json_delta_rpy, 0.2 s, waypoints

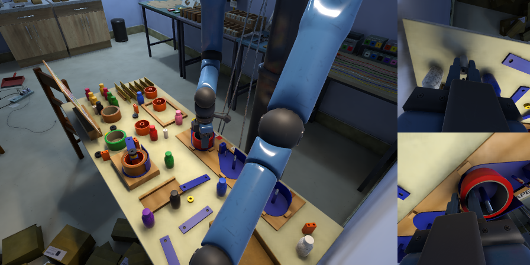R 254 -42 38, 0 0 -100, -50 -87 0, 20. L 594 384 29, 0 0 -100, 0 -100 0, 18. Base. Camera 698 482 694, -47 -59 -66, -78 62 0

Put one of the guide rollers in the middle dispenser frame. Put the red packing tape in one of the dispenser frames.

{"right": {"position": {"x": 0.1, "y": 0.1, "z": 0.1}}, "left": {"position": {"x": 0.2, "y": 0.1, "z": 16.6}, "rotation": {"roll": 0.0, "pitch": 0.0, "yaw": 1.0}, "grip": 0.00}}
